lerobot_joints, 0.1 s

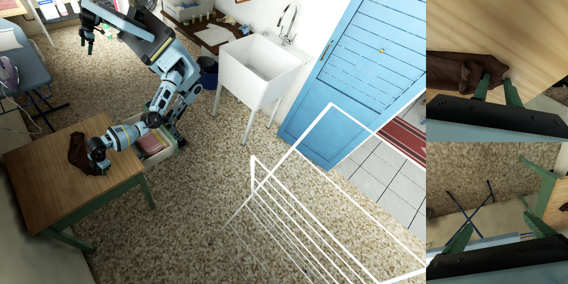R joints 117 76 -52 140 91 -100 62, 406 -316 962, 41 0 -91, 0 100 0, 110. L joints 92 31 -27 49 39 -88 15, 694 446 725, 21 1 -98, -30 95 -5, 31. Torso joints 291. Base. Camera 640 1185 1806, -43 -40 -81, -77 63 10
{"right_j1.pos": 117.1, "right_j2.pos": 75.7, "right_j3.pos": -52.1, "right_j4.pos": 140.1, "right_j5.pos": 90.7, "right_j6.pos": -100.1, "right_j7.pos": 61.9, "right_grip.pos": 100, "left_j1.pos": 92.4, "left_j2.pos": 30.8, "left_j3.pos": -26.8, "left_j4.pos": 49.1, "left_j5.pos": 39.1, "left_j6.pos": -88.4, "left_j7.pos": 15.2, "left_grip.pos": 29, "t1.pos": 291.3, "forward.pos": 0.0, "left.pos": 0.0, "turn_left.pos": 0.0}

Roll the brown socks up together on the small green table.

{"right_j1.pos": 117.2, "right_j2.pos": 75.6, "right_j3.pos": -52.1, "right_j4.pos": 140.0, "right_j5.pos": 90.7, "right_j6.pos": -100.2, "right_j7.pos": 61.9, "right_grip.pos": 100, "left_j1.pos": 92.2, "left_j2.pos": 30.5, "left_j3.pos": -26.9, "left_j4.pos": 48.8, "left_j5.pos": 39.0, "left_j6.pos": -87.9, "left_j7.pos": 15.4, "left_grip.pos": 26, "t1.pos": 291.2, "forward.pos": 0.0, "left.pos": 0.0, "turn_left.pos": 0.0}
